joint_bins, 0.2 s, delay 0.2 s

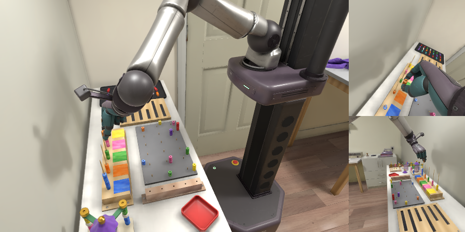R joints -3 64 49 69 95 -87 -26, 664 164 189, 34 2 -94, 8 -100 1, 1, tips 15 35 125, 16 58 126, 7 45 64, -10 42 58, -22 42 52. Torso joints 755. Base. Camera 614 699 611, -23 -78 -59, -96 29 -1

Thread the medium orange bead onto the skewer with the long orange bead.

128 129 128 129 127 129 129 0 128 128 128 128 128 128 128 128 128 128 128 128 128 128 128 128 128 128 128
